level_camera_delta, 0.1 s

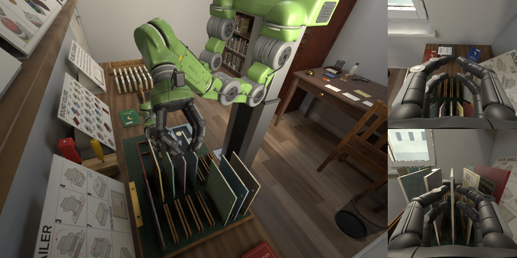R -102 512 478, 40 0 -92, -92 -1 -40, 14, tips 19 -14 146, 18 15 147, -18 15 147, -18 -15 147. L -3 280 254, 31 64 -70, -92 0 -40, 13, tips 18 15 147, 18 -14 147, -18 -15 146, -18 15 147. Base. Camera 695, 3 66 75, 100 -5 0

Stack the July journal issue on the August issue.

R502500496500500500499t500499500i500500500m500501500r500500500 L500500500500500500501t500500500i500500500m500500501r500500500 B500500500
